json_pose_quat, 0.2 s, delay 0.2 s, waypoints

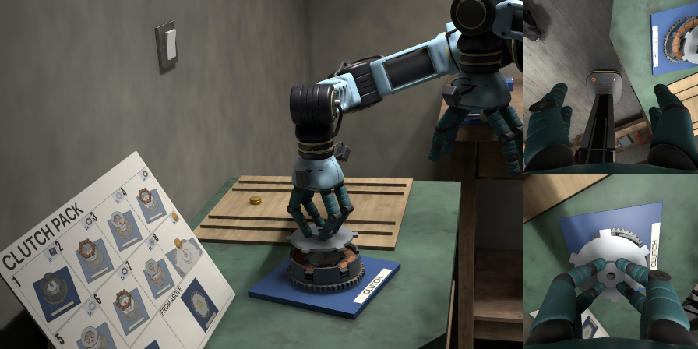R 488 -329 101, -1 0 -100, -10 99 0, 12, tips 19 -13 130, 19 14 131, -19 15 131, -19 -15 131. L 405 -76 249, 0 0 -100, 0 -100 0, 112, tips 19 66 131, 19 -66 131, -19 -66 131, -19 66 131. Base. Camera 1408 483 628, -66 -68 -33, -70 71 -8
{"right": {"position": [0.488, -0.329, 0.101], "rotation": [0.006, 0.051, -0.999, 0.001], "gripper": 0.012, "thumb": [0.019, -0.013, 0.130], "index": [0.019, 0.014, 0.131], "middle": [-0.019, 0.015, 0.131], "ring": [-0.019, -0.015, 0.131]}, "left": {"position": [0.405, -0.076, 0.249], "rotation": [0.001, -1.000, 0.000, 0.001], "gripper": 0.112, "thumb": [0.019, 0.066, 0.131], "index": [0.019, -0.066, 0.131], "middle": [-0.019, -0.066, 0.131], "ring": [-0.019, 0.066, 0.131]}, "base": [0.000, 0.000, 0.000]}

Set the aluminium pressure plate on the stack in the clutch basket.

{"right": {"position": [0.495, -0.319, 0.101], "rotation": [0.003, 0.064, -0.998, 0.001], "gripper": 0.000, "thumb": [0.018, -0.001, 0.125], "index": [0.019, -0.007, 0.121], "middle": [-0.019, -0.006, 0.121], "ring": [-0.019, 0.007, 0.121]}, "left": {"position": [0.404, -0.077, 0.250]}}
